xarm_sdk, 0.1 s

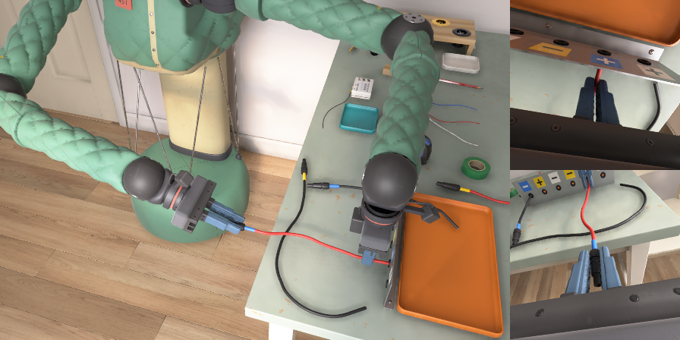R 705 540 38, -6 93 -36, 100 6 -1, 14. L 692 809 36, -1 0 -100, 100 5 -1, 5. Camera 1258 791 761, -68 -26 -69, -35 94 -1
right.set_servo_cartesian([705.3, 540.1, 37.7, -179.2, -68.6, 92.6])
right.set_gripper_position(109)
left.set_servo_cartesian([691.6, 808.7, 36.2, -179.7, 0.1, 93.0])
left.set_gripper_position(37)

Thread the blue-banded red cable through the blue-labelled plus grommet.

right.set_servo_cartesian([703.8, 553.9, 37.5, -179.2, -68.6, 92.6])
right.set_gripper_position(0)
left.set_servo_cartesian([690.6, 820.7, 36.0, -179.7, 0.0, 93.1])
left.set_gripper_position(1)
